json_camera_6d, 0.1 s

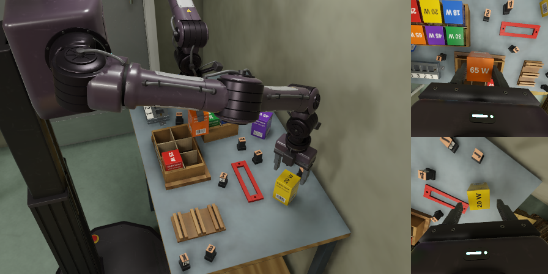R 256 109 1208, -1 71 71, 78 45 -44, 80. L -25 -83 1281, 13 67 73, 29 68 -68, 55. Base. Camera 1867, 1 -71 -71
{"right": {"position": [0.256, 0.109, 1.208], "rotation": [0.630, -0.545, 0.554, 0.777, 0.449, -0.442], "gripper": 0.080}, "left": {"position": [-0.025, -0.083, 1.281], "rotation": [0.949, -0.296, 0.109, 0.289, 0.679, -0.675], "gripper": 0.055}, "base": [0.000, 0.000, 0.000]}

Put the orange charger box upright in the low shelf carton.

{"right": {"position": [0.256, 0.109, 1.208], "rotation": [0.630, -0.545, 0.554, 0.777, 0.448, -0.442], "gripper": 0.080}, "left": {"position": [-0.039, -0.045, 1.243], "rotation": [0.948, -0.297, 0.115, 0.294, 0.677, -0.675], "gripper": 0.054}, "base": [0.000, 0.000, 0.000]}
